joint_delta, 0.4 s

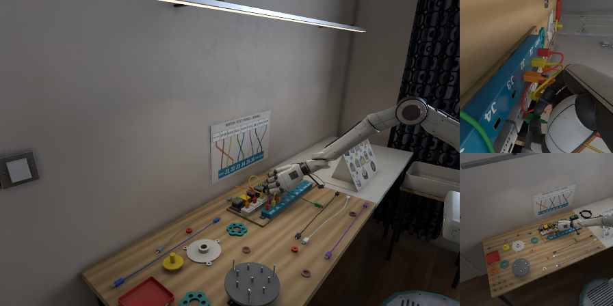R joints -6 57 80 -55 -37 -12, 886 193 61, 80 -5 -59, 7 100 1, 1, tips 24 50 155, 26 81 157, 10 64 88, -14 61 79, -31 59 72. Torso joints 536. Base. Camera 299 1305 717, 56 -75 -35, -80 -60 1

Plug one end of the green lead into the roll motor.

R500505498504500493499t502515493i503486492m500500500r500500500l500500501 B500500500
